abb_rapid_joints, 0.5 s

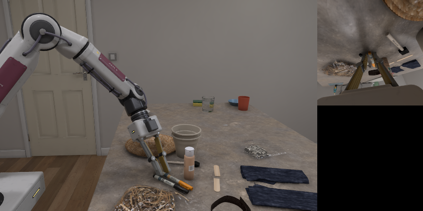R joints -26 32 103 -50 47 -68, 580 100 22, 38 -44 -81, 76 65 0, 21. Camera 537 -625 428, 4 97 -25, 100 -5 0
MoveAbsJ [-26.0,32.2,102.9,-50.0,47.3,-68.4], vmax, fine, tool0;
g_MoveTo 21.2;

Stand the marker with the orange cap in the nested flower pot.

MoveAbsJ [-25.8,29.4,103.4,-49.4,46.5,-63.5], vmax, fine, tool0;
g_MoveTo 0.1;
